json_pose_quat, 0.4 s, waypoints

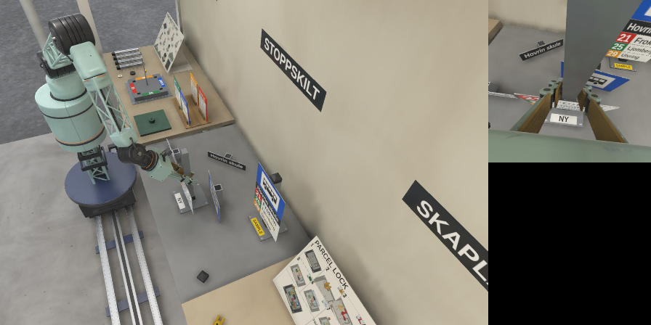R 477 -775 163, 66 0 -75, 1 -100 1, 36. Base. Camera 258 -1764 1379, 30 60 -74, 91 -41 4
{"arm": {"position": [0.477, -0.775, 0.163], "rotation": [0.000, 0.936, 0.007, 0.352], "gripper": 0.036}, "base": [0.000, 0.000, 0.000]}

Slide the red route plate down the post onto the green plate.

{"arm": {"gripper": 0.076}}
